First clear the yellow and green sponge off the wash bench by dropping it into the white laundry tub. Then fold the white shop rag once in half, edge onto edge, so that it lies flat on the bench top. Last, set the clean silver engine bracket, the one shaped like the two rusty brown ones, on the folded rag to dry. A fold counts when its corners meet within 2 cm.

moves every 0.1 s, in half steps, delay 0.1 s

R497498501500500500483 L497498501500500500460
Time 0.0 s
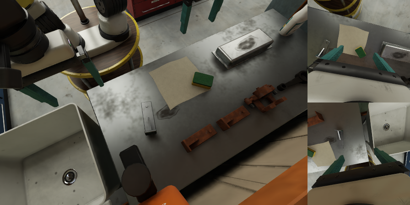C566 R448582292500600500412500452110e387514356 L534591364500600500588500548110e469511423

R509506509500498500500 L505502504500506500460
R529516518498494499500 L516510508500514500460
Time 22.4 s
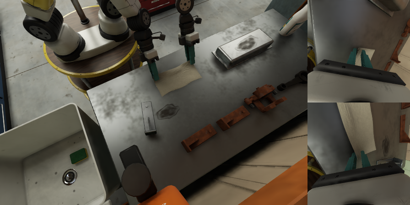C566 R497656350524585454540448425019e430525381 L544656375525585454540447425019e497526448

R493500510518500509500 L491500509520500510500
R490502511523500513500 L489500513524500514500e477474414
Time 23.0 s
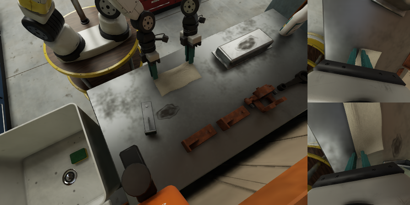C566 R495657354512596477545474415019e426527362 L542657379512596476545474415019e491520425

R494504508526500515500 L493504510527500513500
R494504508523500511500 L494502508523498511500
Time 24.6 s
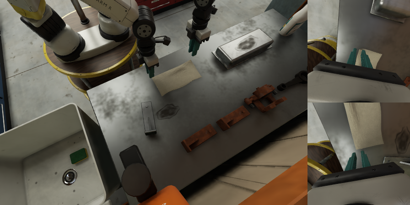C566 R490644347506600499543496410019e412525348 L545641383504600493547492412019e484516424

R483470401506510487500 L542414491489502495540
R482478400506512487500 L535424492491502496540
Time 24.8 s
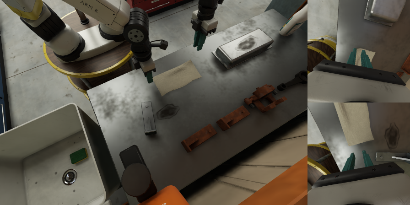C566 R488640336510600500540496408042e406525344 L550631382506599489547488413029e481515426

R482484400506512487500 L527440495493500497540
R484490399504512487500 L516460499495500496540
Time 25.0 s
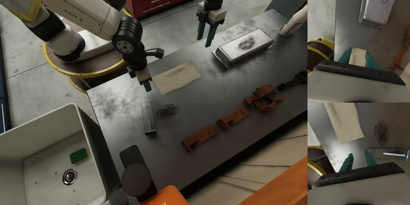C566 R486638325514599502535497406042e401526340 L554623381507599486546485413069e480514427

R482494398503512488500 L506482501497500496521
R481496397505510489500 L500494500
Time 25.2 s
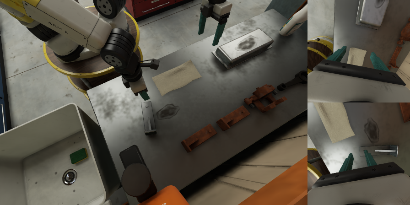C566 R485637314519598503531497405042e398527335 L556620381508598485546483413100e479514427

R482496398506510487500
R482496398504512487500
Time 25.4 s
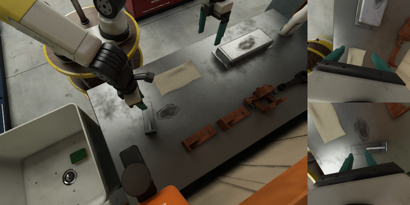C566 R483637305522597505528498404042e396529333 L556620381509598484546482413100e479514427

R482494403503512488500
R485494415503510488500
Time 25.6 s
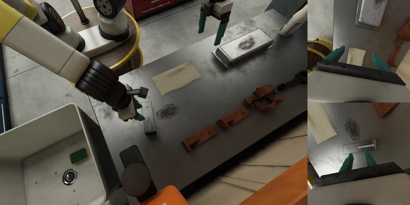C566 R481637291528596505523499403042e392534326 L556620381509598484546482413100e479514427

R487496434504508491500
R492498456503506495500
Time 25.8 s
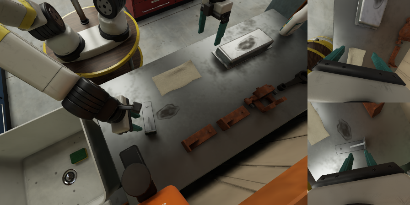C566 R480636283532594506519500402042e389537322 L556620381509598484546482413100e479514427

R496498480
hold
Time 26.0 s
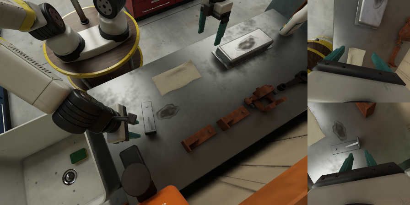C566 R479636279533594507518501402042e389538321 L556620381509598484546482413100e479514427

hold
hold
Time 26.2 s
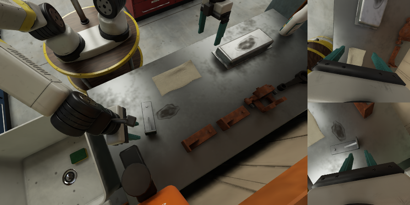C566 R479636278534594506518500402042e389538321 L556620381509598484546482413100e479514427

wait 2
R498498504
R500498504
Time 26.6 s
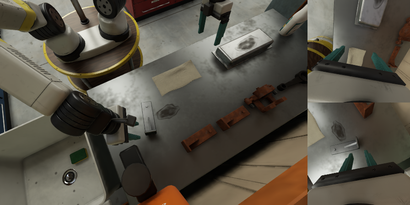C566 R479636278534594506518500402042e389538321 L556620381509598485546482413100e479514427

hold
hold
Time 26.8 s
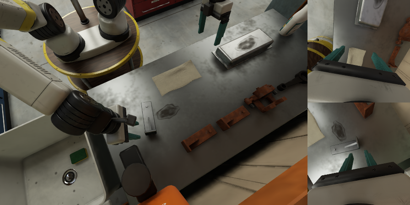C566 R479636279534594506518500402042e389538321 L556620381509598485546482413100e479514427

hold
R505514503
R513530504
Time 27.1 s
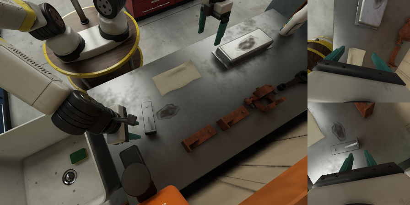C566 R480636279534594506518500402042e390538321 L556620381509598485546482413100e479514427

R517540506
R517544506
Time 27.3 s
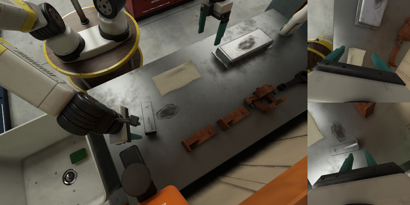C566 R482640279534594506518500402042e392540319 L556620381509598485546482413100e479514427

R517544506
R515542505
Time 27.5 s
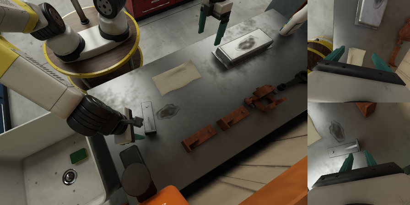C566 R484646280533594506518500402042e394543318 L556620381509598485546482413100e479514427

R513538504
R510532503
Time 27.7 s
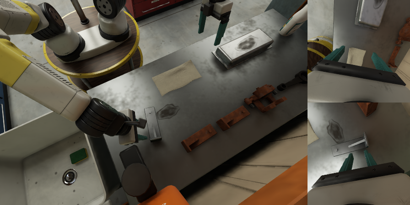C566 R485649280533594506518500402042e396544317 L556620381509598484546482413100e479514427

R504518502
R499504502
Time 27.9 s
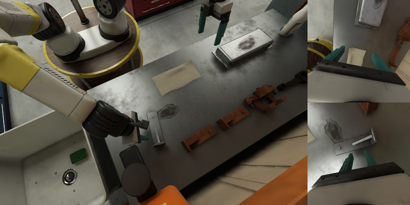C566 R487654280533594506518500402042e398546316 L556620381509598485546482413100e479514427

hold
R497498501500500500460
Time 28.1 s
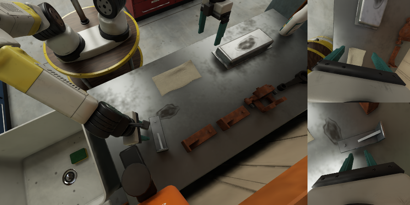C566 R487654280533594506518500402042e398546316 L556620381509598485546482413100e479514427

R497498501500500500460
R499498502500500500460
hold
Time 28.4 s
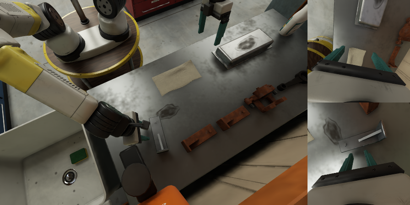C566 R487654280533594506518500402042e398546316 L556620381509598485546482413100e479514427

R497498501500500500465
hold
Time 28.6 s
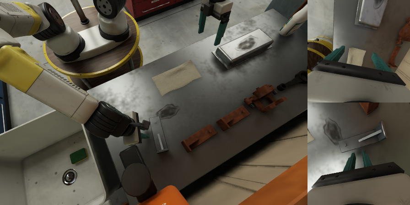C566 R487654280533594506518500402014e398546316 L556620381509598485546482413100e479514427

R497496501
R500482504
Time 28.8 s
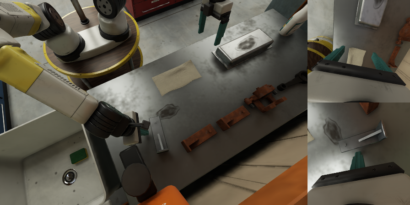C566 R487654280533594506518500402000e398546316 L556620381509598485546482413100e479514427

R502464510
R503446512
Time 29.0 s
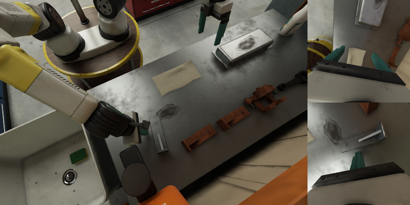C566 R487651281533594506517500402000e397544317 L556620381509598485546482413100e479514427

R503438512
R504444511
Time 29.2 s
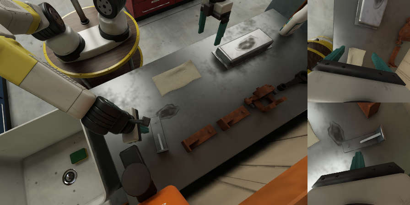C566 R488645282533594506518500402000e396541320 L556620381509598485546482413100e479514427

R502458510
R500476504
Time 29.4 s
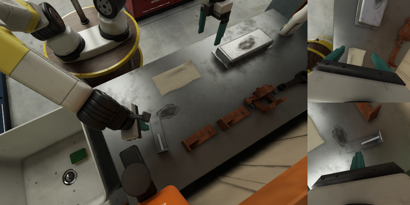C566 R488640283533594506518500402000e396539321 L556620381509598485546482413100e479514427

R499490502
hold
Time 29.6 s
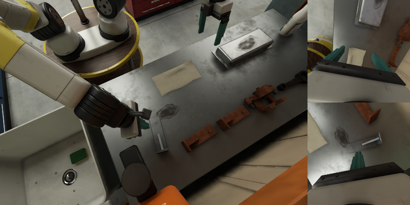C566 R488638283533594506517500402000e396539322 L556620381509598485546482413100e479514427

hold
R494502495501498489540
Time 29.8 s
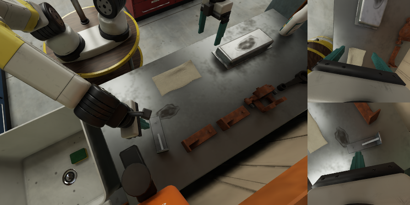C566 R489638283533594506518500402000e396539322 L556620381509598485546482413100e479514427

R490508484503496479540
R487512472506494469540
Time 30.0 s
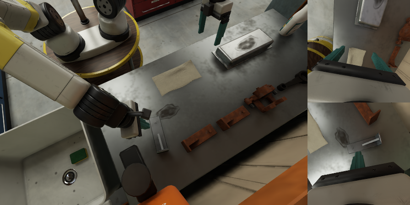C566 R488638282538592507518500402000e392540319 L556620381509598484546482413100e479514427

R491514463508494464540
R499514442508496464500
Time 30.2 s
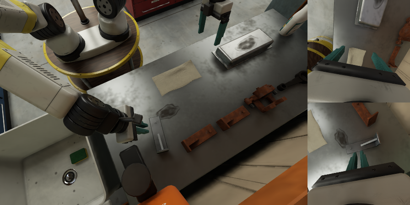C566 R487640279548587510521500402034e384546313 L556620381509598484546482413100e479514427

R511516426507496468500
R523520425504496478500
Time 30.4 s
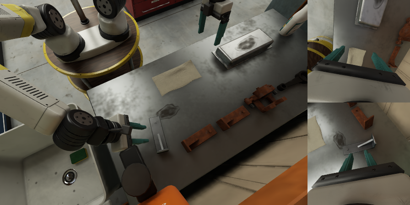C566 R488641272559580514522500403042e379555306 L556620381509598484546482413100e479514427

R531524435502498487500
R538530463
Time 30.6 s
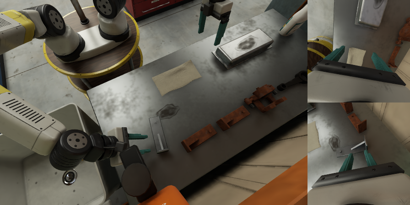C566 R491644264564575516524500403042e382564302 L556620381509598485546482413100e479514427

R539536488
R536536504
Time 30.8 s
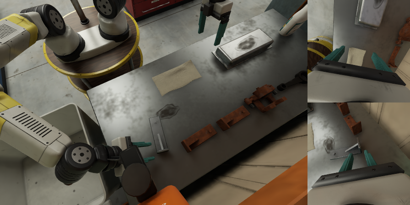C566 R494647260565575516524500403042e384567301 L556620381509598485546482413100e479514427

R530534508
R515520505
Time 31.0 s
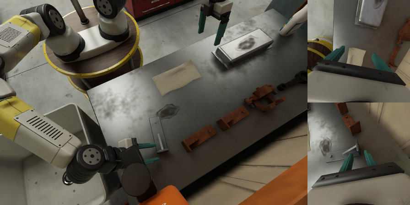C566 R499652261565575516524500403042e389571300 L556620381509598484546482413100e479514427

R505506504
hold
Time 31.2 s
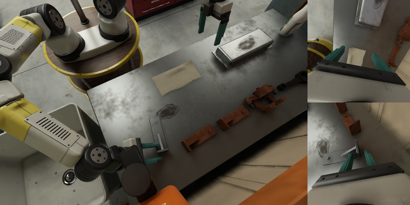C566 R500654261565575516524500403042e389572300 L556620381509598485546482413100e479514427

R499498502501500498460
R497498501501500498460
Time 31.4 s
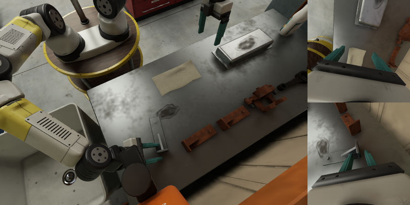C566 R500654261565575516524500403042e389572300 L556620381509598485546482413100e479514427

R497498501500500500460
hold
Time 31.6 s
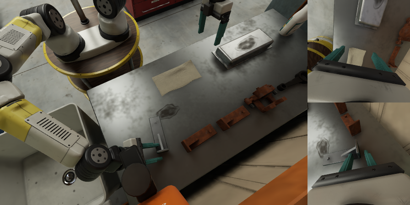C566 R500654261565574516524500403042e389572300 L556620381509598485546482413100e479514427

hold
R497498501500500500480
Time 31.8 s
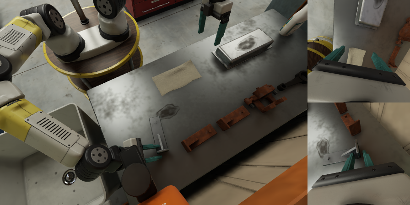C566 R500654261565574516524500403010e389572300 L556620381509598485546482413100e479514427

R498498504
hold
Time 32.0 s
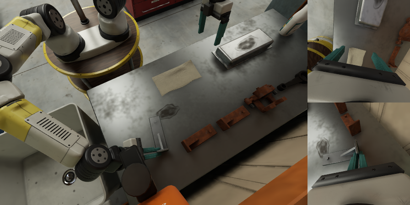C566 R500654261565574516524500403008e389572300 L556620381509598485546482413100e479514427

R498496504
R496484509
R493468514
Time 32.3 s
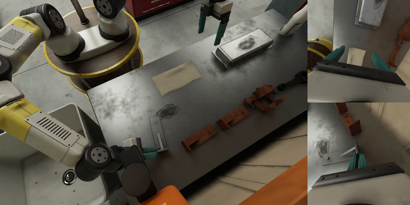C566 R500653262564575516524500403008e389571300 L556620381509598485546482413100e479514427

R493450519
R491442524
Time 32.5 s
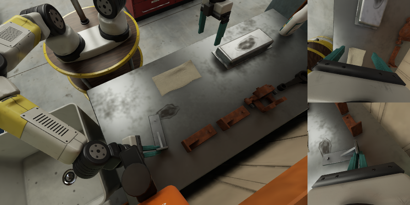C566 R500649264564575515524499403008e388567301 L556620381509598485546482413100e479514427

R491446522
R492458516
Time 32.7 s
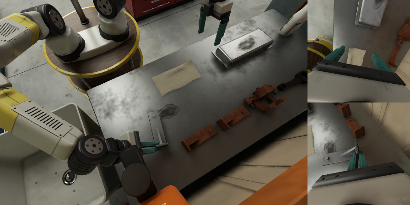C566 R499644266564575515524499403008e387564302 L556620381509598485546482413100e479514427

R496478509
R496490503
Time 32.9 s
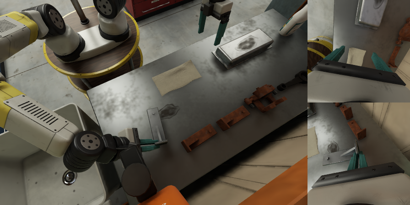C566 R498641267564575515524499403008e386561304 L556620381509598485546482413100e479514427

hold
R497494501504500497500
hold
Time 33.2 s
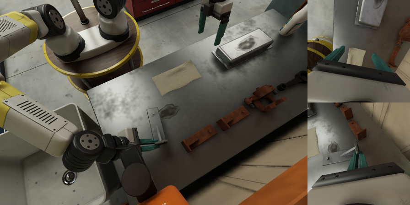C566 R498641267565575515524499403008e385561304 L556620381509598485546482413100e479514427

R497496505503502499500
R501496521503508499500
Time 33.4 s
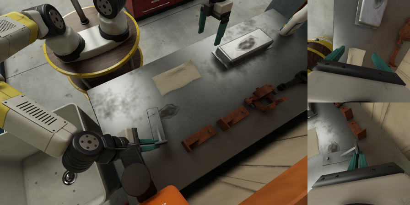C566 R498641267565574516524500403008e385561304 L556620381509598485546482413100e479514427

R503494539503516499500
R504494560503526499500
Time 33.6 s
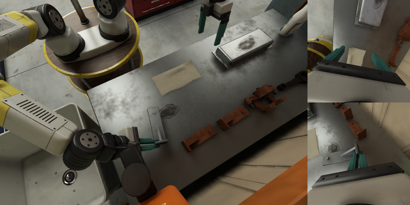C566 R499641269566574513519500402008e384557306 L556620381509598485546482413100e479514427

R504496575503532499500
R505496582503534499500
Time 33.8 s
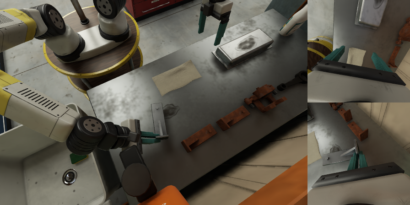C566 R500641276567574505508500400008e384548311 L556620381509598485546482413100e479514427

R507496583504536502500
R507496583504536502500
